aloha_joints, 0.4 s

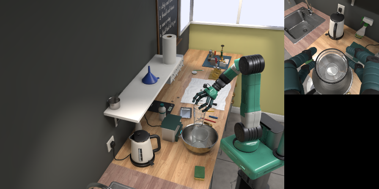R joints 103 7 131 54 64 -42, 173 -326 392, 73 -8 -68, -11 -99 0, 65, tips 18 -41 147, 18 40 146, -18 46 147, -18 -46 147. Torso joints 992. Camera 997 781 1390, -30 -78 -55, -91 40 -6
[1.798, 0.128, 2.284, 0.951, 1.109, -0.735, 0.52, 0.018, -0.041, 0.147, 0.018, 0.040, 0.146, -0.018, 0.046, 0.147, -0.018, -0.046, 0.147, 0.992]

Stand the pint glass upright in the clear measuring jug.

[1.849, 0.241, 2.374, 0.979, 1.032, -0.963, 0.52, 0.018, -0.041, 0.147, 0.018, 0.040, 0.147, -0.018, 0.004, 0.137, -0.018, -0.005, 0.138, 0.992]
